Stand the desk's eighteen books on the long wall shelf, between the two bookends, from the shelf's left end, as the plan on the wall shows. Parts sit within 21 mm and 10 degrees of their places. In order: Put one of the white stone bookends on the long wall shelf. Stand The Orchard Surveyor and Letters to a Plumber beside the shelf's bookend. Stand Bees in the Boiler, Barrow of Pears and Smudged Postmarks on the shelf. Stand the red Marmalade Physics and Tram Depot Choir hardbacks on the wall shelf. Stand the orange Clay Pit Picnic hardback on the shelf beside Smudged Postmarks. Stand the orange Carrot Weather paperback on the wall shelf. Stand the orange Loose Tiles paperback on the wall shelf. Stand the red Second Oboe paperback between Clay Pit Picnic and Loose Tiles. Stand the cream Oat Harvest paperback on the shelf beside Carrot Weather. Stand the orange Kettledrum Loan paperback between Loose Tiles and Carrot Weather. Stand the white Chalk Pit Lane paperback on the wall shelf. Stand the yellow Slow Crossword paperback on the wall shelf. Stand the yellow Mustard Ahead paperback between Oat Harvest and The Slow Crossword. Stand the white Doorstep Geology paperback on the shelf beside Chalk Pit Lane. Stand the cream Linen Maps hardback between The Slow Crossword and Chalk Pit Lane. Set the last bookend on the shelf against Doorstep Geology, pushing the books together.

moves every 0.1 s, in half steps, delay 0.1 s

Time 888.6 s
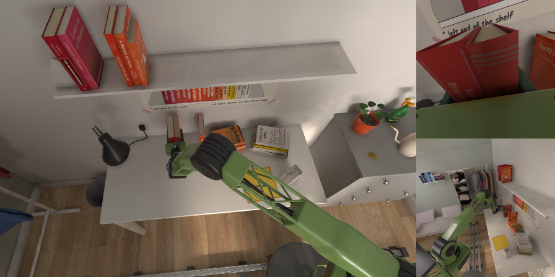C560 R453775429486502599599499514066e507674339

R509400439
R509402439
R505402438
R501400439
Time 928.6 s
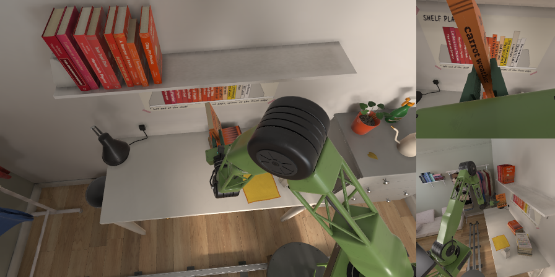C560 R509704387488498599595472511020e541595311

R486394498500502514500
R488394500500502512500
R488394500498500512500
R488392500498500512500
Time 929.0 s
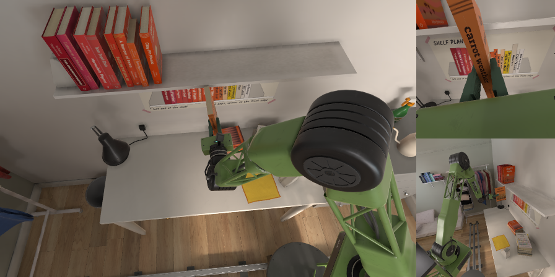C560 R506681387490499599598483510020e555579300

R488394500498500512500
R486396502500500512500
R490394501500502512500
R490398501501502510500
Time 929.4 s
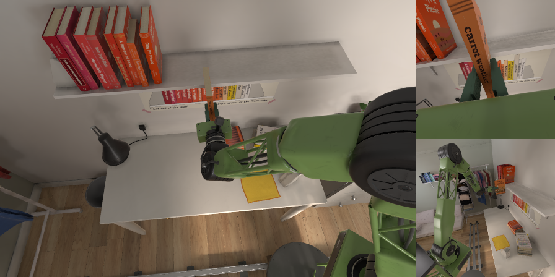C560 R504658387490499600599492510020e570568290

R490406501499500510500
R492428501499500508500
R496450501501500506500
R496476501
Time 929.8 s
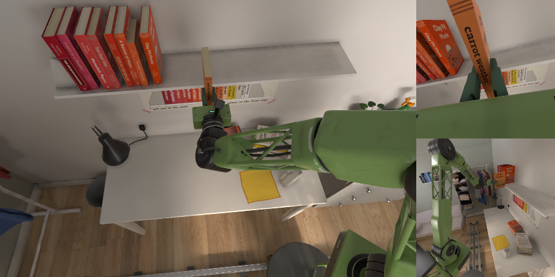C560 R502639387491500600600499509020e581561284

hold
hold
hold
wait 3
R497500518
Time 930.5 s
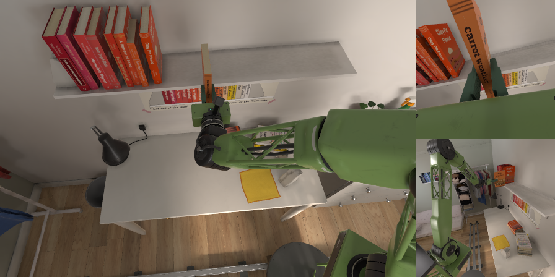C560 R502638387491500600600500509020e582560283

R496502542
R493506566
R493506580
R491506590
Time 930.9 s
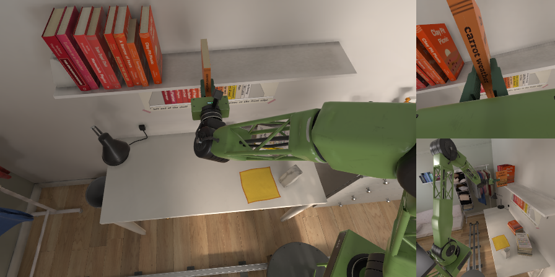C560 R501638396491500600600500509020e581562288

R493506594
R491506594
R491508590
R493514578
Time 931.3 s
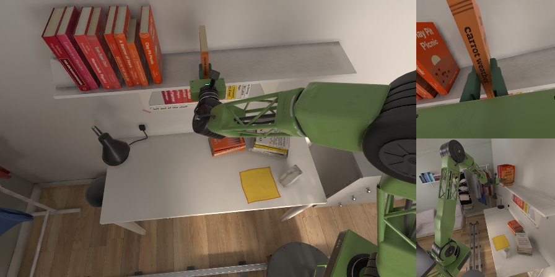C560 R499640416491500600600500509020e577567299

R493520562
R495526536
R498526516
R502516502
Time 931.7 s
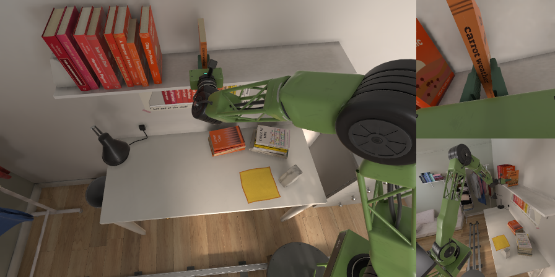C560 R498644429491500600600500509020e573572308

R500506500
hold
hold
R500506500500500500510
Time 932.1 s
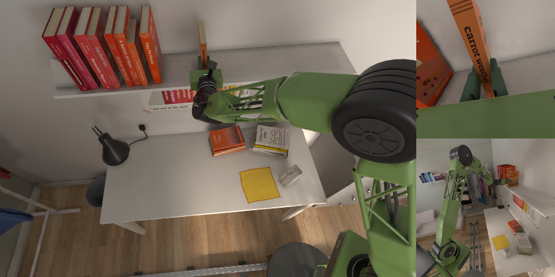C560 R498646430491500600600500509020e573573309

R500504500500500500508
hold
R500498500
hold
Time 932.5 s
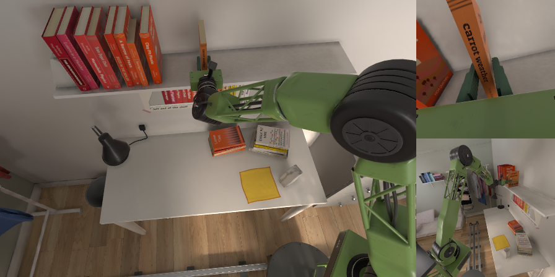C560 R498646430491500600600500509028e572573309

R501498496
R502498474
R505498448
R508500426
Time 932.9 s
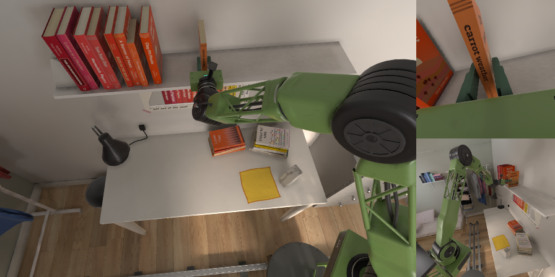C560 R498646428491500600600500509028e573572308

R508506416
R508520428499500496500
R511540451499500492500
R515568482498498484500
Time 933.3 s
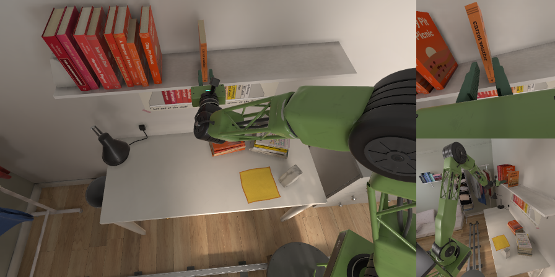C560 R500648411491500600600499509028e574568299

R518592501497494477515
R521604507498492473500
R523608511498492471500
R525610510498492469500
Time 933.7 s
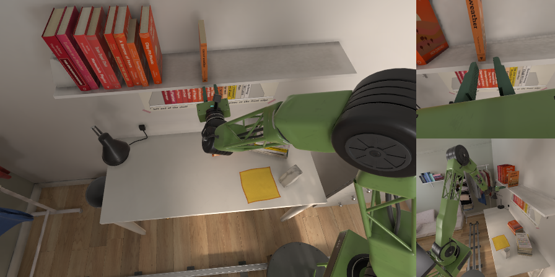C560 R504666409487503599598484513037e569573304

R523612509498492471500
R523610509498494471500
R523610509496494471500
R525610510496492471500
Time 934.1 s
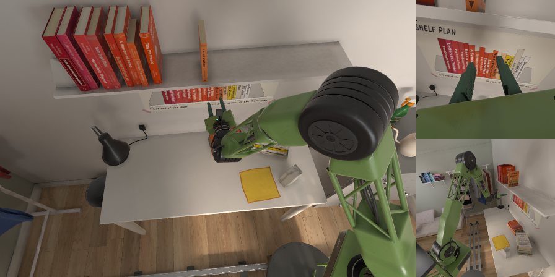C560 R509690411483508598591463519043e562583316

R525610510498492471500
R525612510498492469500
R523612509498492471500
R525610510498492471500
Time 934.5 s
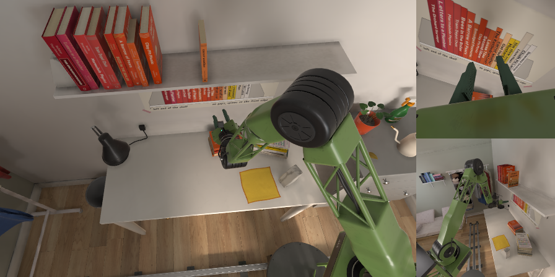C560 R514714413479514597579444525043e554595329

R525610510496492471500
R525610510496492471500
R525610510498494471500
R525612510498494469500
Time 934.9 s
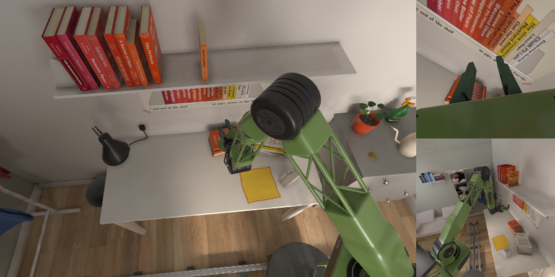C560 R520738415477521595563429531043e548611342

R525610508498492469500
R527610508498492471500
R527610510496492471500
R523606507498492471500
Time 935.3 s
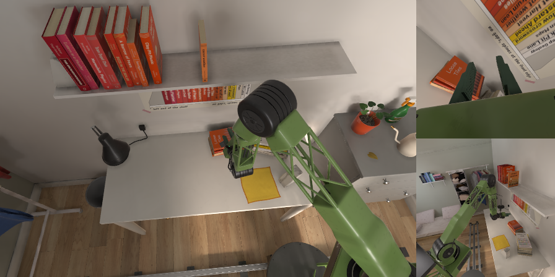C560 R525763417478527594544417535043e543630355

R523598507497492475500
R519578507497494479500
R514552504498496486500
R506526499
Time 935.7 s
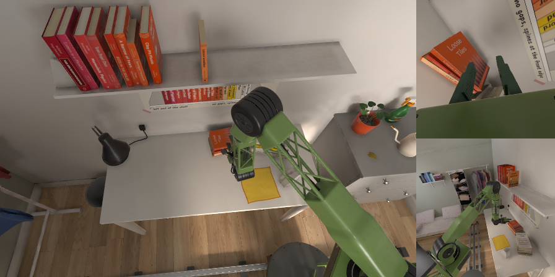C560 R530784419479533592526411538043e540647364

hold
hold
hold
hold
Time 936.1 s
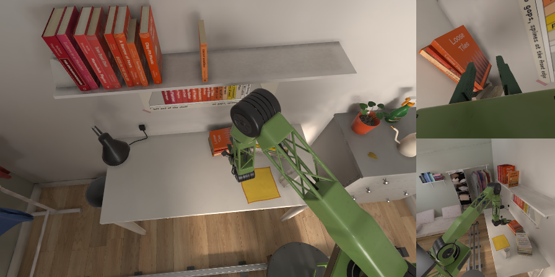C560 R531787419479534591523411539043e540650366

hold
hold
R497510522501498492500
R494520546504496484500
R490532569505492478500
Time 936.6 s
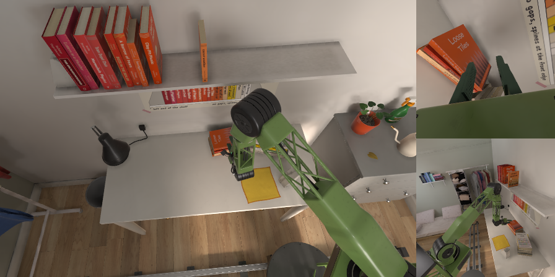C560 R530788422479534592519410538043e541651367

R488540581506490473500
R488544583508490473500
R490546573506490475500
R493542548504492484500
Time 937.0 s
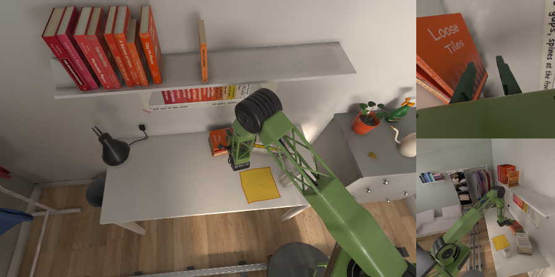C560 R528798439480534592499406535043e545659375

R499534518503496492500
R504520488
R506510469
R511510451
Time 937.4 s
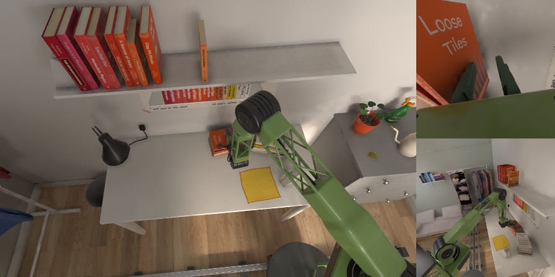C560 R528802442479533592492406532041e546666378

R514510445496500499500
R511510451
R510508459
R506494469
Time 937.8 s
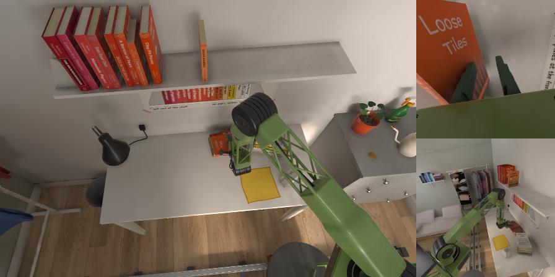C560 R530802432479533592492406532041e543666376

R505482477498500500500
R508480471502500500500
R510486457504500501500
R513496437508500503500
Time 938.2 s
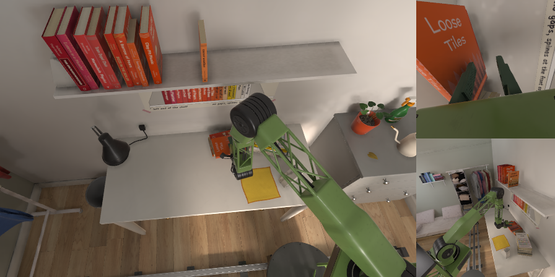C560 R532799426479532592492405531043e541663373

R517500424512500504500
R519502422514500502500
R519502426512502502500
R514502441510502503500
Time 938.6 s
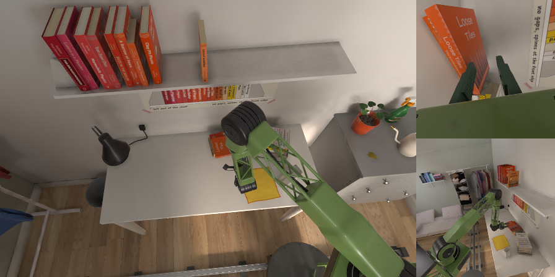C560 R536799410478525594494403524043e533669369

R510502461508500503500
R505502482504500501500
hold
hold
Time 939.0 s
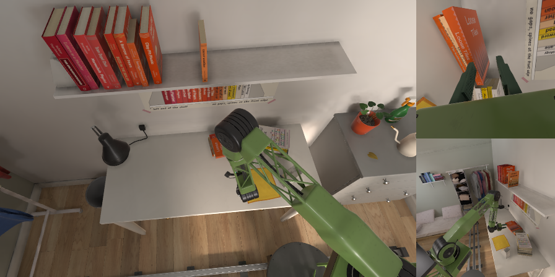C560 R537799403478520595495402520043e528675365

hold
hold
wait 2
R499518506508500501500
R498538512516500504500
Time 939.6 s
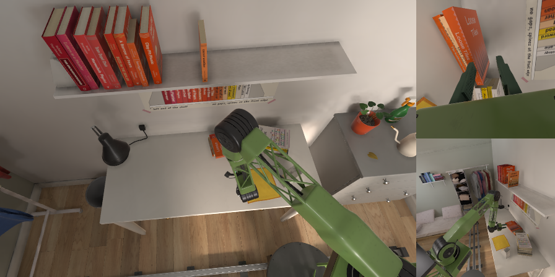C560 R537799403478520596496402519043e527675365

R495554518520500505500
R495552520522500505500
R494540529516500504500
R490522541508500503500
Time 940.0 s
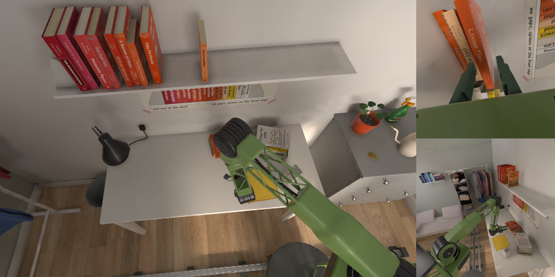C560 R536810407478505597499400505043e526694369

R489506547
R487504549
R490500545
R493498535
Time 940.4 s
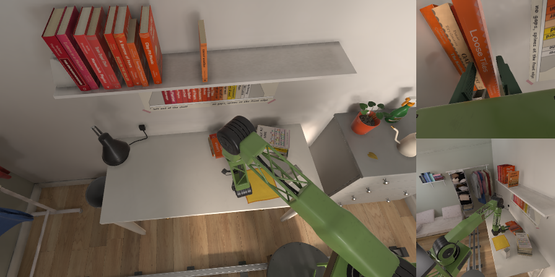C560 R534812417478503598500400503043e530698373

R495500520
hold
R500500500
R500498500500500500471
hold
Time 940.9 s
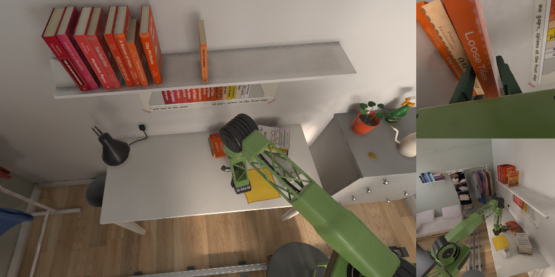C560 R533812421478503598500400503043e532696375

R500500500
hold
hold
hold
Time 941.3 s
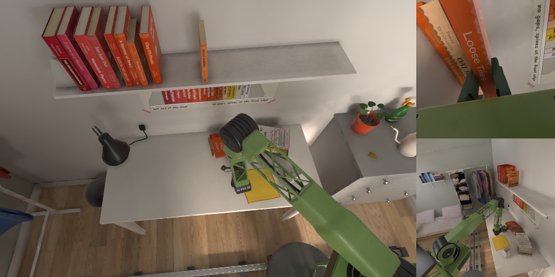C560 R533811421478502598500400502025e533696375

hold
hold
R501482492
R500456484496500501500
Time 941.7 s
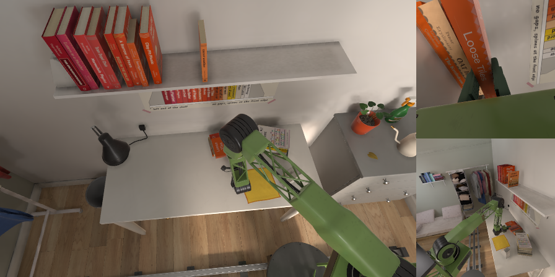C560 R533811421478501598500400501024e532697375

R491424475499500510500
R482410471498502516500
R476400468497504522500
R475396464498502528500
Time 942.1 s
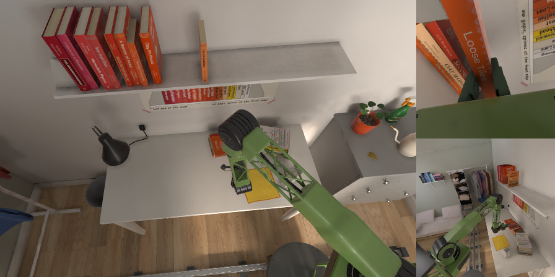C560 R531798416478503598506400505024e530682370

R475400464497502532500
R476402466497504536500
R476406468497504538500
R478414471497504536500
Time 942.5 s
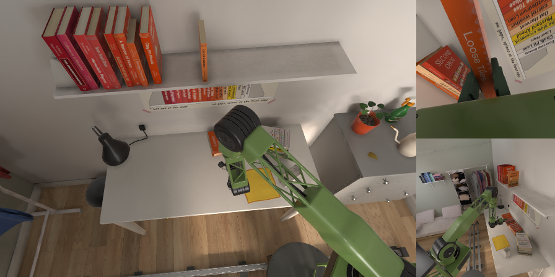C560 R526776409480501598530405507024e526660358

R480416473497504536500
R480416471497502536500
R478416471495502536500
R480418473495504536500
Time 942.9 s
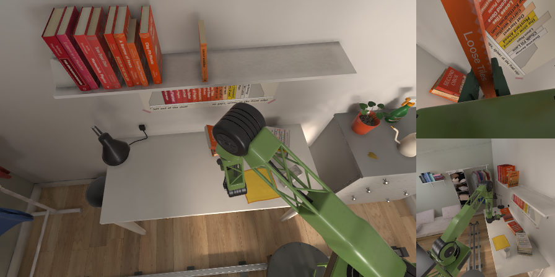C560 R521757402482499598555417509024e525642345

R480418471497504538500
R480418471497502538500
R478414473497502536500
R478410473495504536500
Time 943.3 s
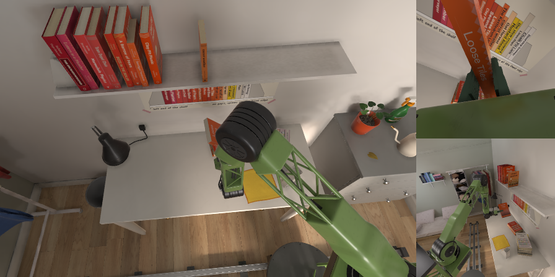C560 R517740396485499599576436511024e528625332

R473404474495504534500
R469398475497502532500
R467396479498502530500
R466398485498502528500
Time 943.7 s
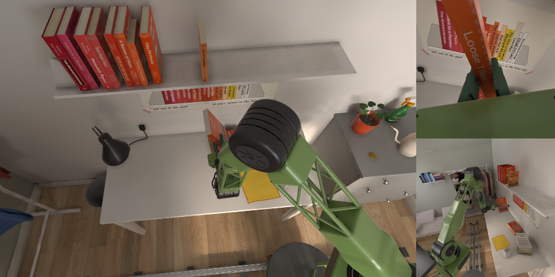C560 R511719390488499599590458511024e534605317

R464396487499502522500
R463396491499500518500
R462396495500500516500
R460396496500500514500
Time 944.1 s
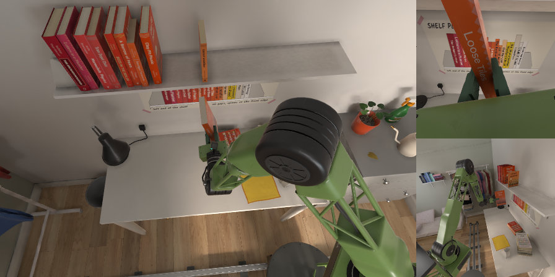C560 R503697388489499599596475510024e545589305

R458396498500500512500
R460396496500500512500
R460396498500500512500
R460398498499500510500
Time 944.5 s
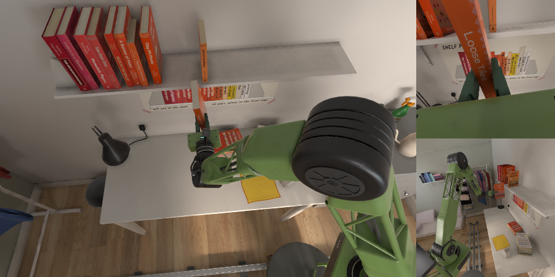C560 R494674387490499600598485510024e556577295

R460398498499500510500
R462396497500500512500
R462400497500502512500
R464408499501500510500
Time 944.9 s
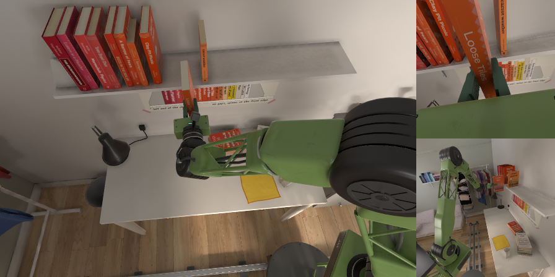C560 R485652387491500600599493509024e564570288

R470428498501500508500
R480450499501500506500
R490474499
hold
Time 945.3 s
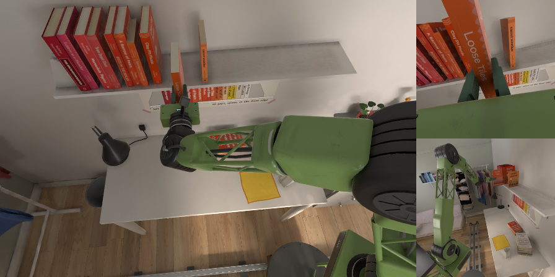C560 R479636387492501600600500508024e568567284

hold
hold
hold
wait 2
R499500520
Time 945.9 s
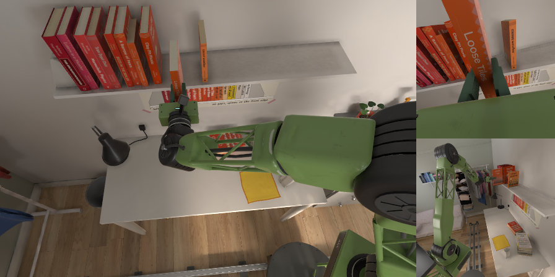C560 R479635387491500600600500509024e569567284

R496502544
R492504568
R491504579
R494504588
